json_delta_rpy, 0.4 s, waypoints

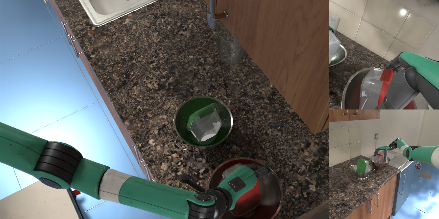R 777 -487 130, 23 13 -96, 97 8 25, 119, tips 21 -13 152, 30 128 154, 6 129 154. Camera 442 -855 1385, 18 48 -86, 88 -47 -8

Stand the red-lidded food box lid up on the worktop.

{"arm": {"grip": 0.87, "thumb": {"thumb_x": 0.2, "thumb_y": 8.9, "thumb_z": 0.6}, "index": {"index_x": -0.1, "index_y": -8.2, "index_z": 0.6}, "middle": {"middle_x": 0.0, "middle_y": -8.8, "middle_z": 0.0}}}
